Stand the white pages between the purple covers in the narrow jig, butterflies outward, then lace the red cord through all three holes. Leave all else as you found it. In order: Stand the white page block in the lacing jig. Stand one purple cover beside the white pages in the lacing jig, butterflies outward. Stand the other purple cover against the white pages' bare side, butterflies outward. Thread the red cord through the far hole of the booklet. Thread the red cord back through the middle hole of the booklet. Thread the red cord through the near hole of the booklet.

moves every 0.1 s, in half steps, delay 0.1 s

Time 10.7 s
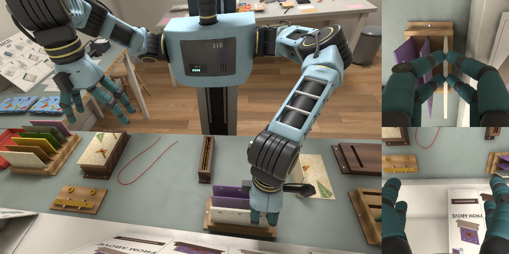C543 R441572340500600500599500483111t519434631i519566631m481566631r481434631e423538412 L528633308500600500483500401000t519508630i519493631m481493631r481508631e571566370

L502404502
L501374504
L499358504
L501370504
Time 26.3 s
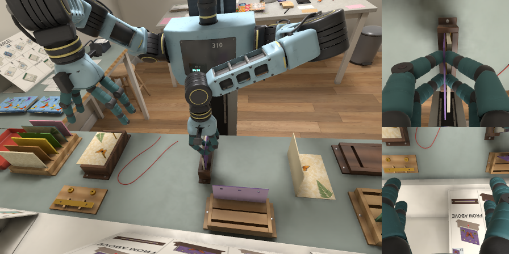C543 R441572340500600500599500483111t519434631i519566631m481566631r481434631e423538411 L496632361500600500402500518000t519504630i519493630m481493630r481505630e569557373

Lt500504500i500496500m500496500r500504500
Lt500510500i500491499m500491499r500509500
Lt500512501i500491500m500490500r500511501
Lt500513501i500494500m500494500r500512501
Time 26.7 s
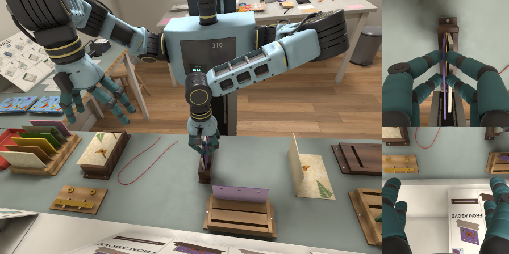C543 R441572340500600500599500483111t519434631i519566631m481566631r481434631e423538411 L496632361500600500402500518004t519508630i519488631m481488631r481509630e569557373

Lt500506501i500498500m500498500r500508501
L502492500500502500500t500500501i500501500r500502500
L502478498500506500500t500498500r500499500
L508466483500522500500t500498500r500498500
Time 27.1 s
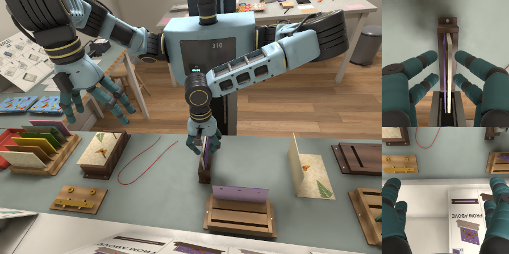C543 R441572340500600500599500483111t519434631i519566631m481566631r481434631e423538412 L496632361500600501402500518021t519519631i519482631m481483631r481519631e569557373

L514458462500550500500
L523464439500580500500
L529476422500606502500
L535488411498620502500e513532488
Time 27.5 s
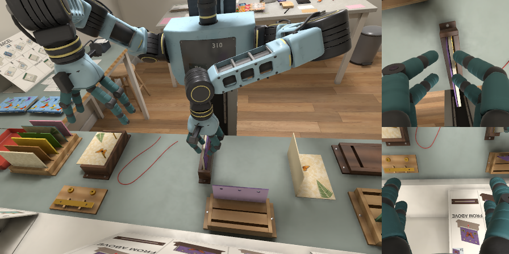C543 R441572340500600500599500483111t519434631i519566631m481566631r481434631e422538412 L497626356500600501408500540018t519517631i519483631m481483631r481518631e571558373

L536496405498628502500e506532489
L537500404498630500500e500530490
L534500405498630500500e492534488
L532504415498616500500e490530490
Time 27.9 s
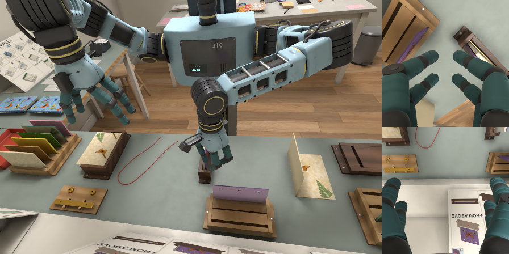C543 R441572340500600500599500483111t519434631i519566631m481566631r481434631e422538412 L503625341500600501454499589018t519517631i519483631m481483631r481517631e573563371

L527510432498594502500e489526492
L518526455498564502500
L509544477498536500500
L504552493498516500500
